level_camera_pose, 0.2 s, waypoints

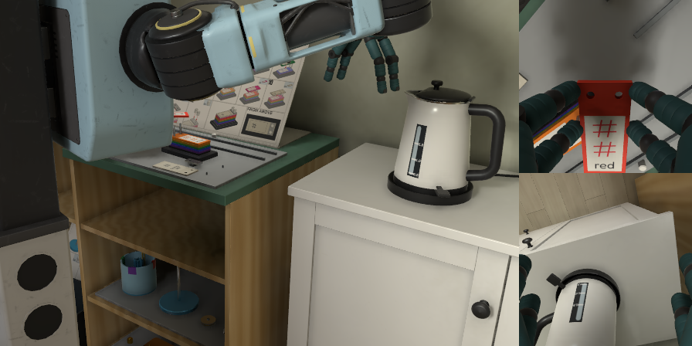R 197 203 1074, 0 100 0, -65 0 76, 112, tips 19 -66 131, 19 66 131, -19 66 131, -19 -66 131. L -249 359 1397, -3 100 -4, -23 3 97, 36, tips 19 25 130, 19 -27 131, -19 -27 131, -19 26 131. Base. Camera 463, 1 35 94, 100 -2 0
R549551519500600500435500576112t500500500i500500500m500500500r500500500 L438590599497600496477503597036t500500500i500500500m500500500r500500500 B500500500

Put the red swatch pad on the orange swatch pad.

L445590596499600498518502598021t500486496i500524492m500523492r500478492
